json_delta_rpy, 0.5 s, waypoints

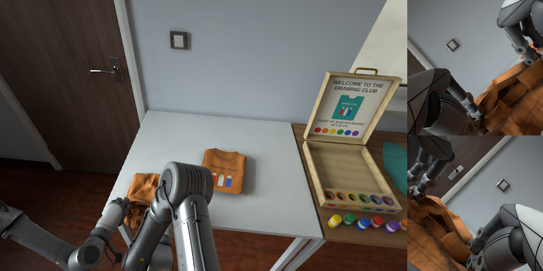R 583 13 26, 67 4 -74, 72 24 66, 0, tips 17 42 135, 26 56 136, 10 56 138, -11 51 132. L 576 158 28, 67 3 -74, -73 17 -66, 0, tips 17 -42 135, 26 -55 136, 8 -56 136, -12 -51 131. Base. Camera 178 -171 863, 71 8 -70, 14 -99 4

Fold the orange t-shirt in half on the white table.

{"right": {"position": {"x": 9.4, "y": 0.2, "z": -0.9}, "rotation": {"roll": -0.4, "pitch": -0.1, "yaw": -0.1}, "thumb": {"thumb_x": 4.6, "thumb_y": 34.7, "thumb_z": -16.5}, "index": {"index_x": -6.1, "index_y": -20.7, "index_z": -9.4}, "middle": {"middle_x": -3.8, "middle_y": -14.8, "middle_z": -7.8}, "ring": {"ring_x": 0.0, "ring_y": 0.7, "ring_z": -0.2}}, "left": {"position": {"x": 9.0, "y": 1.0, "z": -0.8}, "rotation": {"roll": 0.2, "pitch": 0.6, "yaw": 0.0}, "thumb": {"thumb_x": 3.5, "thumb_y": -32.4, "thumb_z": -14.6}, "index": {"index_x": -5.9, "index_y": 20.2, "index_z": -9.4}, "middle": {"middle_x": -2.3, "middle_y": 9.7, "middle_z": -5.3}, "ring": {"ring_x": 0.0, "ring_y": -0.4, "ring_z": 0.0}}, "base": {"forward": 0.1, "left": 0.1, "turn_left": 0.0}}
